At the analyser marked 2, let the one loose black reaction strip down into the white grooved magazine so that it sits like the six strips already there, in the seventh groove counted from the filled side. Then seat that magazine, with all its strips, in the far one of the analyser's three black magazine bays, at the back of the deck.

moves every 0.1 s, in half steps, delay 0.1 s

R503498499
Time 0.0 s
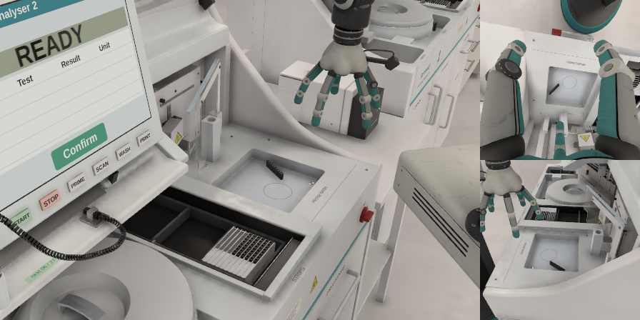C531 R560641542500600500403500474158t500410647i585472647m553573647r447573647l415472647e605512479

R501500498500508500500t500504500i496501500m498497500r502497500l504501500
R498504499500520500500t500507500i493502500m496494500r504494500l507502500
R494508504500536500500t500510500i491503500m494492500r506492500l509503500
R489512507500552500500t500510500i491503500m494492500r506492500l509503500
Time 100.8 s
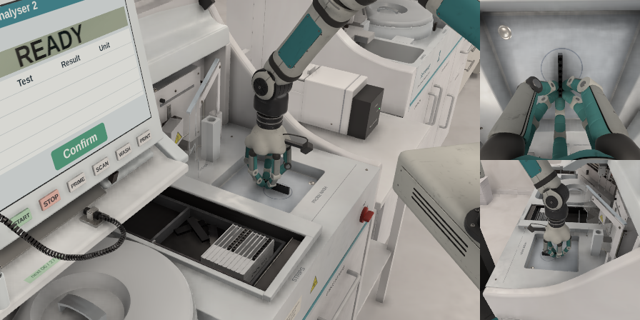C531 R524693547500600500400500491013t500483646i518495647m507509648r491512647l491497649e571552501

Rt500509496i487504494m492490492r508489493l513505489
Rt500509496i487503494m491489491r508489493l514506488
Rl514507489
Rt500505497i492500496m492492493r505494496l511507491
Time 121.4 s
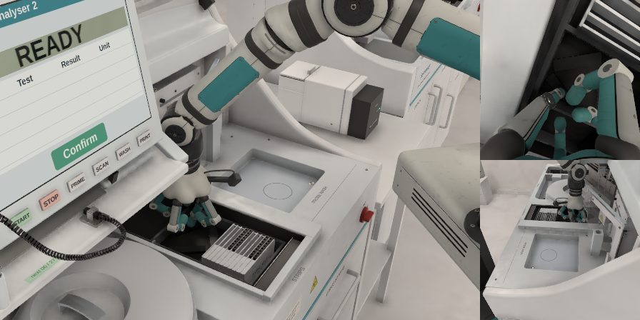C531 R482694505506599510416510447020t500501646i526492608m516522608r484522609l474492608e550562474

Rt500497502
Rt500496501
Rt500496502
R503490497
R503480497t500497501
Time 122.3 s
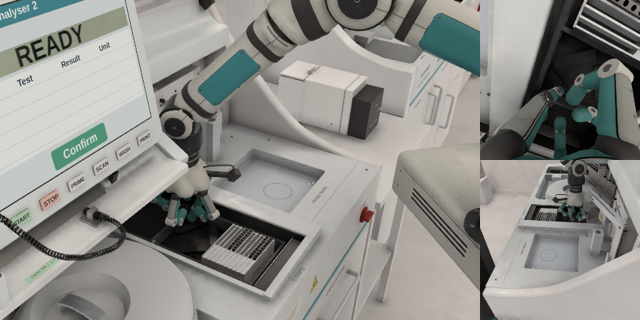C531 R481689504505599509412509453021t500498647i526492608m516522608r484522609l474492608e551559473

R486454474491540507500
R488458474493538508500
R490466480494530506500
R494478487495520502500
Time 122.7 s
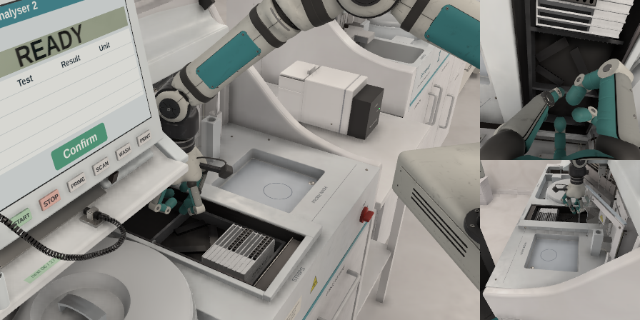C531 R478680498501600502402502480020t500500646i526492608m516522608r484522609l474492608e553553471

R498488495497510501500
R501494496
hold
hold
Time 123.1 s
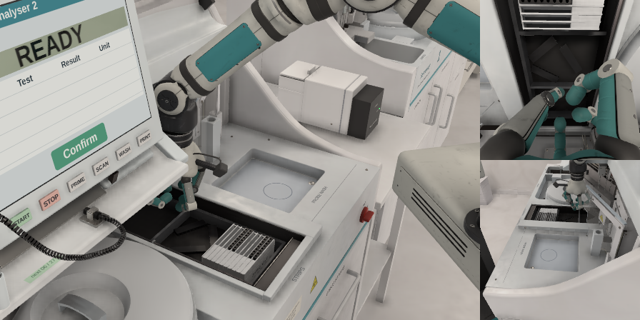C531 R476677497500600500401500489020t500500646i526492608m516522608r484522609l474492608e553551471

R508498494500510500500
R516498491500520500500
R520498486502528501500
R523498483501532503500
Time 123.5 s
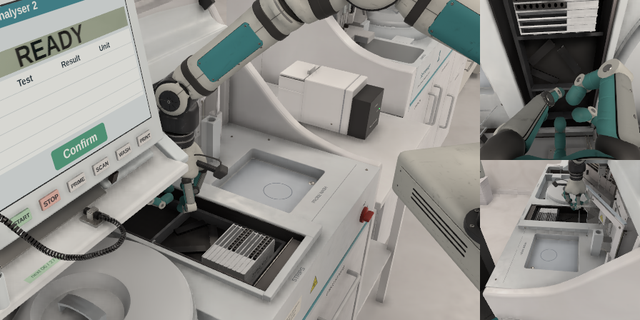C531 R478677496500600500400500497020t500500646i526492608m516522608r484522609l474492608e554550471

R521496484499526502500
R515498488500518500500
R508498494500510500500
hold
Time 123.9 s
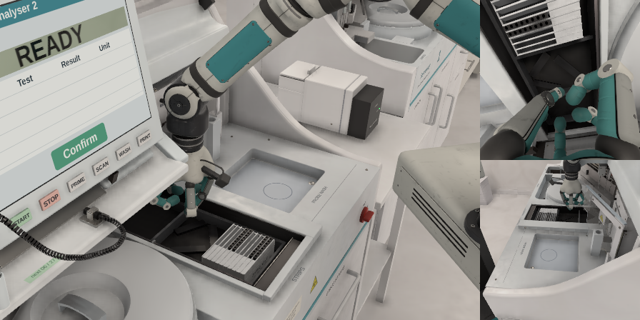C531 R482677493499600500401499517020t500500646i526492608m516522608r484522609l474492608e555547469

hold
hold
Rt500496502i501500504m501501504r499501504l499499504
Rt500474509i509497521m506508521r494508521l491497521
Rt500441509i532490537m520527537r480527537l469490537
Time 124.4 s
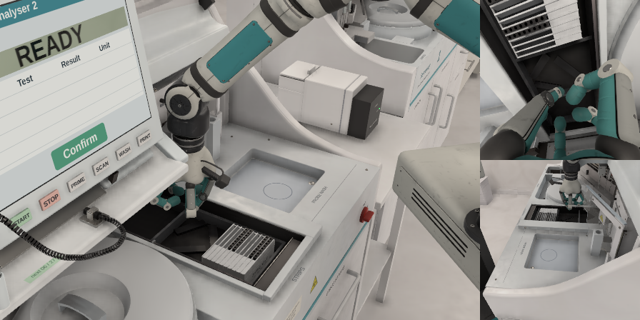C531 R482677493499600500402499518022t500497648i526492611m516522611r484522611l474491611e555547469

Rt500429501i548485533m529540533r471540533l453485533
Rt500441493i550484517m531542517r469542516l450484517
Rt500463490
Ri515495498m510513498r490513498
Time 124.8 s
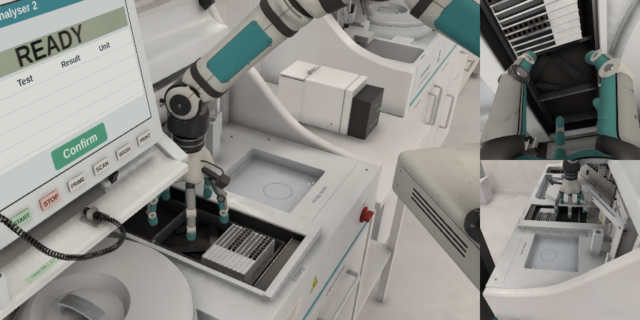C531 R482677493499600500402499518143t500422651i577475648m548565648r453565648l423475648e555547469

Rm503504499
hold
Rm500501500
R503498499500502500500t500507500i498501500m498498500r502498500l502500500
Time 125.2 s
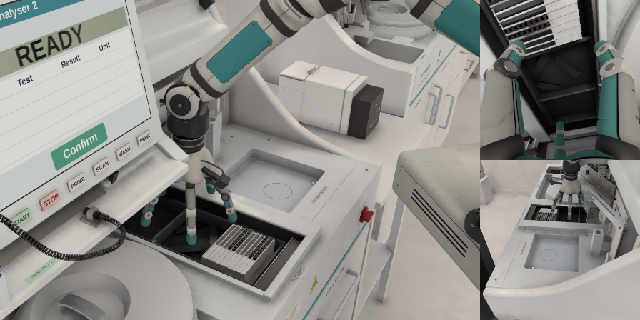C531 R482677493499600500402499518158t500410647i585473646m553573647r447572646l415472647e555547469

R503498497500506500500t500510500i494502500m496495500r504495500l505501500
R503500497500512500500t500512500i491503500m495493500r505493500l508502500
R504500495500514500500t500509500i490503500m494492500r506492500l509503500
R504500495500514500500t500507500i490503500m494492500r506492500l510503500
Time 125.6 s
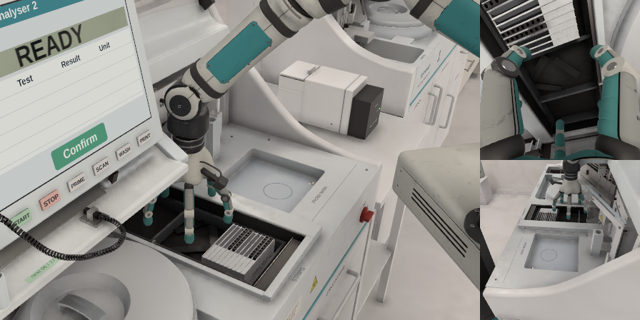C531 R482678492500600500403500524146t500422647i577475647m548566647r452566647l422474647e555547469

R503500497500514500500t500505500i490503500m494491500r506491500l510503500
R503502497499514502500t500504500i490503500m493491500r507491500l510503500
R503502497499514502500t500504500i489503500m493491500r507491500l510504500
R503500497500514500500t500505500i489503500m493491500r507491500l510504500
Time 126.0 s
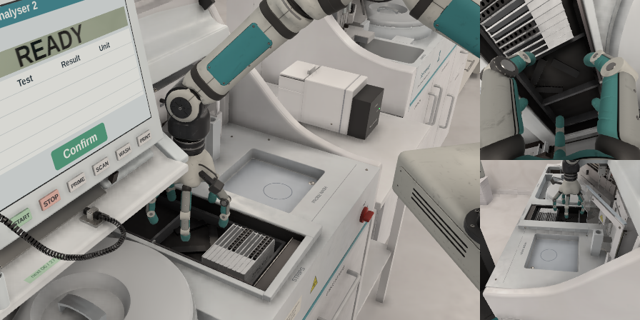C531 R482678492499600500406499535123t500429647i565479647m541556647r460556647l434478647e555547469

R504500495498512499500t500507500i489504500m493491500r507491500l510504500
R504500495498512499500t500508500i489504500m493491500r507490500l510503500
R503500497500514500500t500508500i489504500m493491500r507490500l511503500
R503500497499514502500t500508500i489504500m493490500r507490500l511503500
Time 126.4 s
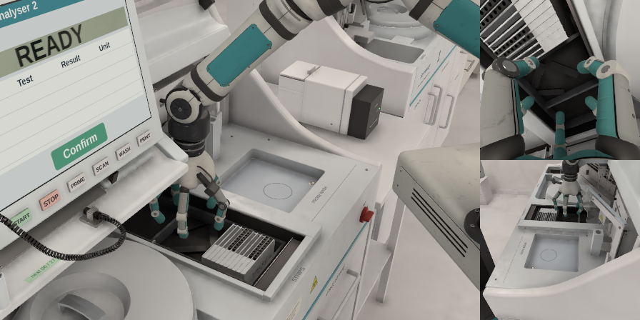C531 R482679491500600499410500544100t500437647i552483647m532545647r468545647l445482647e555547469

R503500497499514502500t500508500i489504500m493490500r507490500l511504500
R503500497500514500500t500509500i488504500m493490500r507490500l511504500
R503500497500514500500t500510500i488503500m493490500r507490500l511504500
R503500497500514500500t500511500i495501500m497495500r503496500l512504500
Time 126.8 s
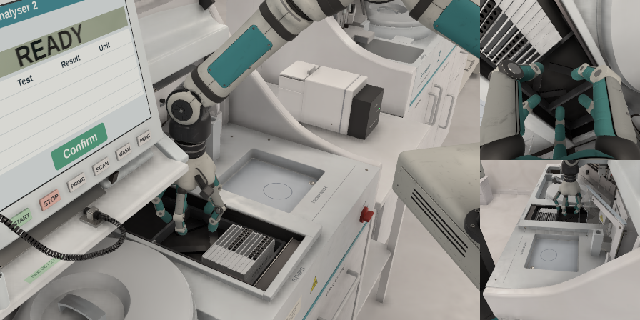C531 R482680491499600499416500554074t500447647i539488647m524534647r476533647l458487647e555547469

R503502497500512500500t500511500i495501500m497495500r503496500l506502500
R504502495500510500500t500511500i497501500r502497500l505501500
R502502494500508500500t500505500i499500500m499499500r501499500l502501500
R501504496500506500500t500504499i493502498m496494498r504494498l507502498
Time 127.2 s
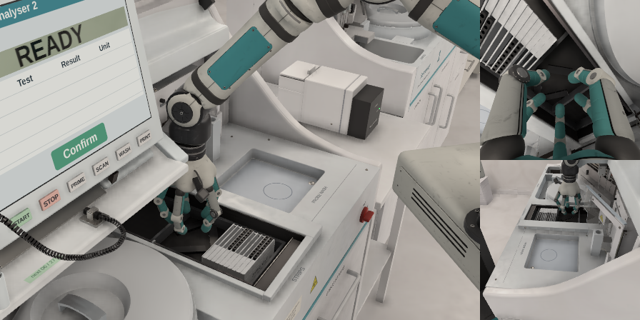C531 R482680490499600499421500561056t500461647i533489647m521528647r480528647l467489647e555548469

R501504496500506500500t500502500i499501500m499499500r500499500l501500500
R503504497499506502500t500501500m499499500r500499500l501500500
R503504497499504502500t500505499i496501499m497496499r503496499l504501499
R501504496500504500500t500502500i501499500m501501500r500501500l498500500
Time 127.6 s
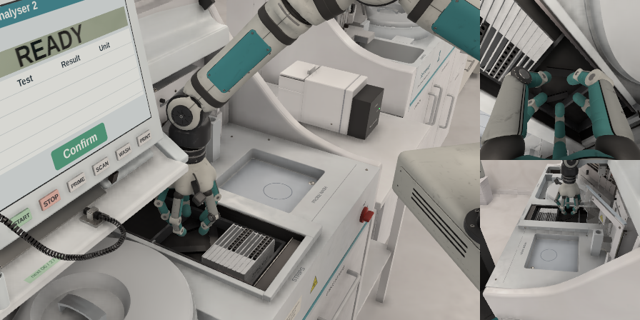C531 R482682490499600498424500565051t500463647i531490646m519526647r481526646l470490647e554548469

R501504496500506500500t500502500
R501504496500506500500i503499501r498503501
R501504498500504500500t500501500
R501504498500504500500
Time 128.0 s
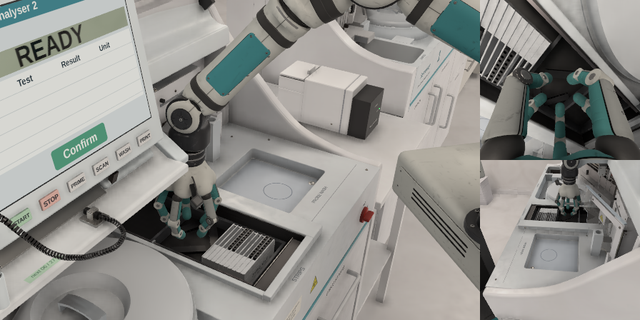C531 R482683489499600498426500568050t500466647i531489646m520527646r481526646l468490647e554549469

R501504496500506500500
R501504496500506500500
R501504496500504500500
R503504497500504500500
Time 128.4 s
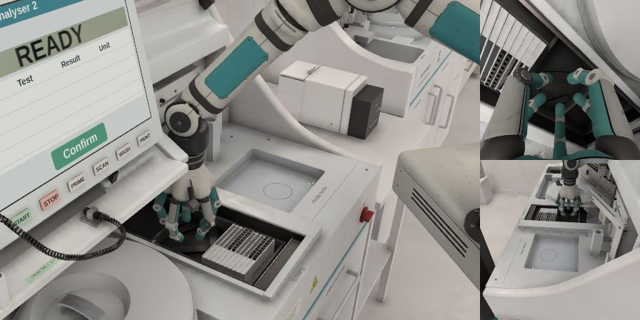C531 R482685489499600498429501570051t500467646i532489647m520527646r481527647l468490647e553551469

R503504497502506501500
R501504496
R501504496500504500500
R503504497500506500500
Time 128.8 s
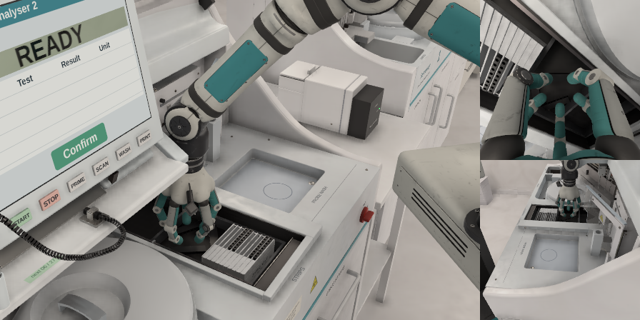C531 R481686488499600499431500573051t500467646i532489647m520527646r481527647l468490647e552552468

hold
R503498499
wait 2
R503510499499500502500
R501520498
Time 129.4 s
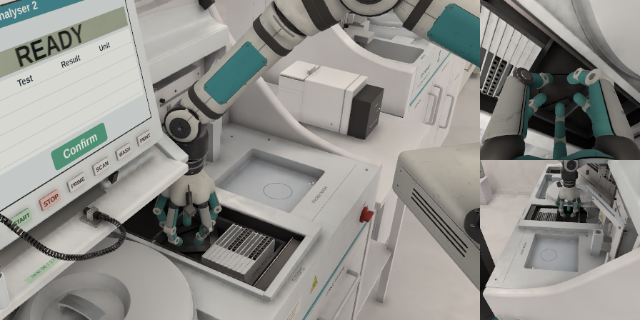C531 R482687488499600499433500574051t500467646i532489647m520527646r481527647l468490647e552552468

R501524498498498499500
R501522496
R503516499499500502500
R503510499
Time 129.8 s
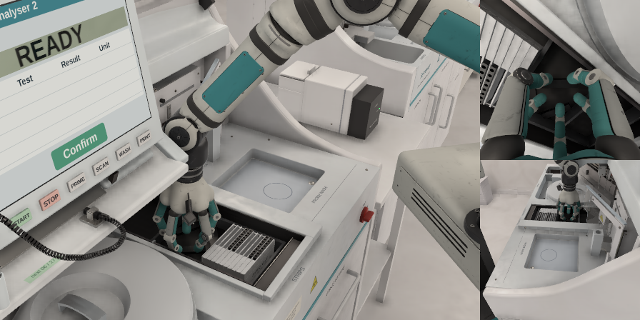C531 R481692488499600498432501574051t500467646i532489647m520527646r481527647l468490647e550556469

R504508499
R503506499
R503504499
hold
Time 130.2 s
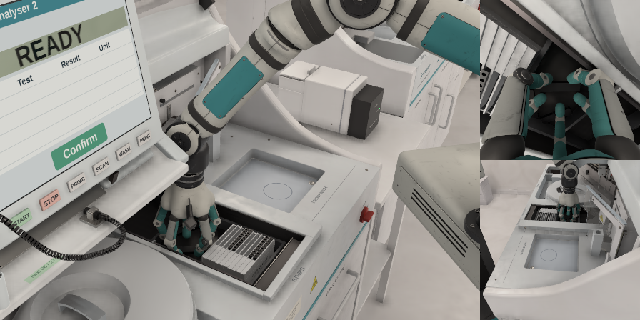C531 R481695488498600497433501574051t500467646i532489647m520527646r481527647l468490647e550558470

hold
Rt500501500i498501500m499499500r501498500l502500500
Rt500505500i495502500m497496500r503496500l505501500
hold
Rt500505500i495502500m497496500r503496500l505501500
